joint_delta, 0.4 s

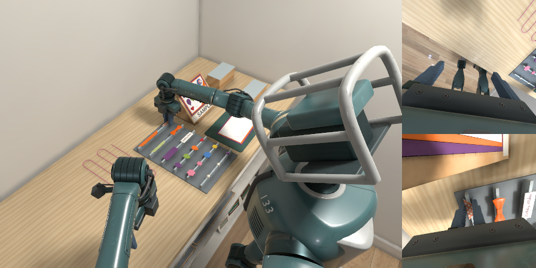R joints 60 42 -43 49 -123 93 -75, 565 -461 25, 1 0 -100, -95 32 -1, 16. L joints 101 35 -83 109 -77 100 -104, 402 110 229, 0 0 -100, 0 -100 0, 110. Torso joints 421. Base. Camera 173 421 920, 18 -68 -71, -96 -29 2

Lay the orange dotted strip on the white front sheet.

R501503501506501504503499 L500500500501500500500500
